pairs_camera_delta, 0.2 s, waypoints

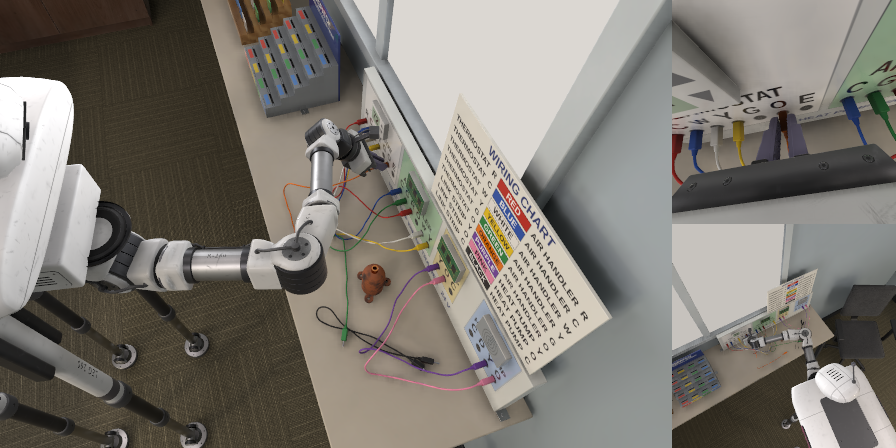R 119 -161 1242, 67 19 72, 31 81 -50, 11. Base. Camera 1850, 0 -53 -85

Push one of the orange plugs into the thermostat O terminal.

position x=+2 y=+1 z=+1 rotation rx=+0.4 ry=+0.7 rz=-0.5 grip=+17 | base forward=+0 left=+0 turn_left=+0.0
